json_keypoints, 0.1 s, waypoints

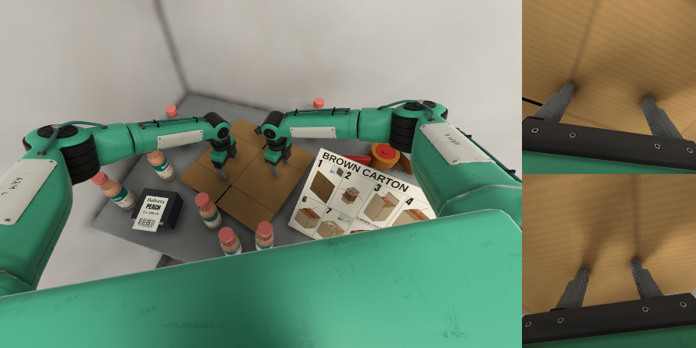R 576 -170 25, -14 -14 -98, 71 -70 0, 60. L 620 29 26, -4 -7 -100, 87 -50 0, 96. Base. Head -10 58. Camera 122 -13 747, 52 -9 -85, -17 -99 0
{"right": {"points": [592.8, -152.9, 142.6, 547.6, -141.7, 24.9, 604.9, -197.9, 25.0]}, "left": {"points": [624.7, 37.5, 146.0, 670.1, 0.4, 26.3, 569.7, 58.0, 26.3]}, "base": [0.0, 0.0, 0.000], "head": [-0.173, 1.018]}

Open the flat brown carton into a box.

{"right": {"points": [597.9, -153.4, 139.5, 552.5, -142.2, 21.9, 609.8, -198.4, 21.8]}, "left": {"points": [624.2, 39.0, 141.0, 671.0, 2.4, 21.7, 569.4, 58.4, 21.1]}, "base": [0.0, -0.1, -0.001], "head": [-0.160, 1.010]}
